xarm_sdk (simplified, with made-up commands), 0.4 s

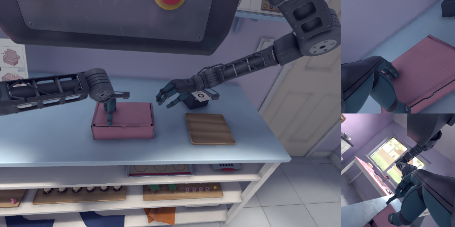R 191 -140 185, -8 67 -74, -37 67 64, 48, tips 15 15 124, 23 79 125, 6 78 125, -10 41 66. L 216 65 105, -7 0 -100, -100 3 7, 78, tips 15 -3 125, 21 -93 125, 4 -98 125, -12 -91 122. Base. Camera -376 -10 624, 74 -21 -64, -16 -98 13
right.set_servo_cartesian([191.4, -140.3, 185.5, 139.1, 11.3, -160.6])
right.set_gripper_position(427)
right.move_thumb(15.3, 15.3, 124.2)
right.move_index(23.4, 78.6, 125.0)
right.move_middle(6.0, 78.5, 125.5)
right.move_ring(-10.0, 40.5, 65.6)
left.set_servo_cartesian([215.9, 65.4, 104.6, 175.9, 0.1, -92.0])
left.set_gripper_position(690)
left.move_thumb(15.3, -2.6, 125.1)
left.move_index(20.6, -93.0, 125.3)
left.move_middle(3.8, -98.2, 125.2)
left.move_ring(-12.4, -91.0, 121.5)
base.move(0.0, 0.0, 0.0)

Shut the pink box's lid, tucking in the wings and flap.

right.set_servo_cartesian([191.1, -140.3, 185.4, 139.1, 11.3, -160.6])
right.set_gripper_position(426)
right.move_thumb(15.5, 15.5, 124.3)
right.move_index(23.4, 78.0, 125.1)
right.move_middle(5.9, 78.4, 125.6)
right.move_ring(-10.0, 40.5, 65.7)
left.set_servo_cartesian([217.0, 64.9, 95.2, 171.3, 0.1, -92.0])
left.set_gripper_position(335)
left.move_thumb(16.3, -26.3, 123.2)
left.move_index(20.6, -77.0, 125.1)
left.move_middle(3.6, -85.9, 124.9)
base.move(-0.1, -0.2, 0.0)
